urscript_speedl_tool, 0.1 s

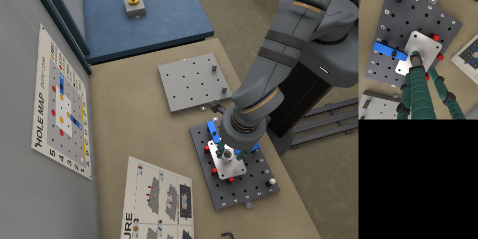R 131 632 226, 0 100 0, -11 0 -99, 53. Base. Camera 1606, -4 88 47, 100 4 0

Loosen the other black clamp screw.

speedl(in_tool([0.031, -0.011, -0.002, -0.01, -0.01, 1.01]), a=5)
rq_move(149)
set_base([0.000, 0.000, 0.00])
